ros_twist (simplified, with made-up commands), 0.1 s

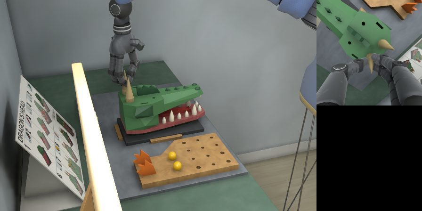R 834 -172 216, 0 0 -100, 72 70 0, 6, tips 0 -13 176, 15 14 177, -15 15 178. Base. Camera 870 1090 809, -10 -87 -49, -99 13 -3

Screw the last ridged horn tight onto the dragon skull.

twist: {linear: {x: -0.004, y: 0.011, z: 0.005}, angular: {x: 0.00, y: 0.00, z: -1.66}}
gripper: {position: 0.000}
thumb: {thumb_x: 0.000, thumb_y: 0.000, thumb_z: 0.000}
index: {index_x: 0.000, index_y: 0.000, index_z: 0.000}
middle: {middle_x: 0.000, middle_y: 0.000, middle_z: 0.000}
cmd_vel: {linear: {x: 0.000, y: 0.000}, angular: {z: 0.00}}
